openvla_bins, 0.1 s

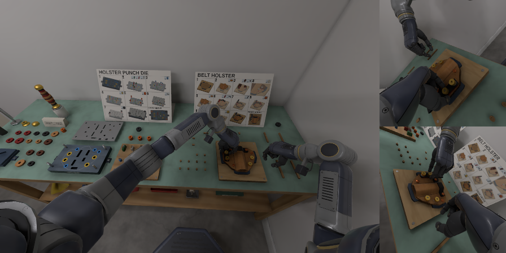R 353 154 626, 0 67 74, -57 -61 55, 12, tips 15 28 124, 15 65 125, 7 43 74, -10 40 66, -22 39 59. L 178 120 685, -1 66 75, -95 -25 21, 14, tips 15 -27 124, 15 -66 126, 7 -45 70, -10 -40 63, -22 -40 56. Base. Head 3 48. Camera 640, 0 -67 -75

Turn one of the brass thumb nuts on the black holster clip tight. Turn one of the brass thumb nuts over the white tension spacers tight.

128 128 128 128 128 128 30 128 128 128 128 128 128 128 128 128 128 128 128 128 128 128 128 128 128 128 101 99 37 128 128 128 128 128 128 128 128 128 128 128 128 128 128 128 128 128 128 128 128
